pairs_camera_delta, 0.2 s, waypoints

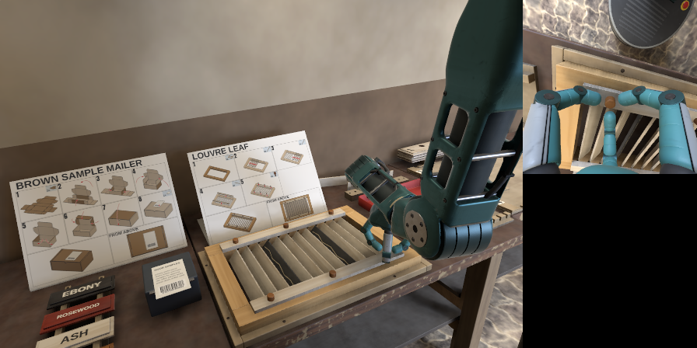R 315 202 802, 8 92 38, -99 13 -10, 28, tips 0 -23 136, 19 11 136, -19 11 136. Base. Camera 1369, -8 -92 -38

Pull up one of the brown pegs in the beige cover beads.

grip=-5 thumb thumb_x=+0 thumb_y=+2 thumb_z=-1 index index_x=-2 index_y=-2 index_z=-1 middle middle_x=+2 middle_y=-2 middle_z=-1
